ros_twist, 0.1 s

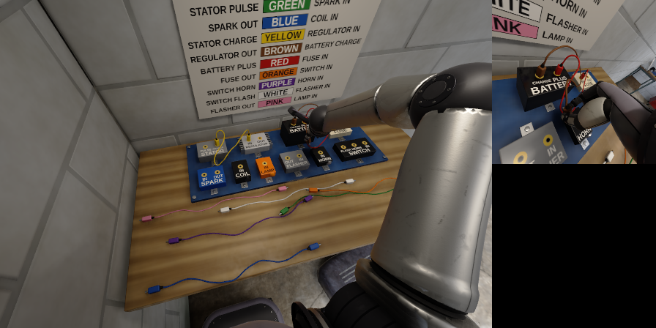R 576 -363 109, 24 16 -96, 49 -87 -2, 4, tips 13 27 104, 13 49 106, 5 37 56, -8 35 49. Base. Head -14 52. Camera 124 -21 613, 60 -15 -78, -25 -97 0

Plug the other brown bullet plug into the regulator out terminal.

twist: {linear: {x: 0.127, y: 0.187, z: 0.018}, angular: {x: 0.32, y: -0.63, z: -0.31}}
gripper: {position: 0.000}
thumb: {thumb_x: 0.000, thumb_y: 0.000, thumb_z: 0.000}
index: {index_x: 0.000, index_y: 0.000, index_z: 0.000}
middle: {middle_x: 0.000, middle_y: 0.000, middle_z: 0.000}
ring: {ring_x: 0.000, ring_y: 0.000, ring_z: 0.000}
cmd_vel: {linear: {x: 0.000, y: 0.000}, angular: {z: 0.00}}
head: {pan: 0.00, tilt: 0.00}
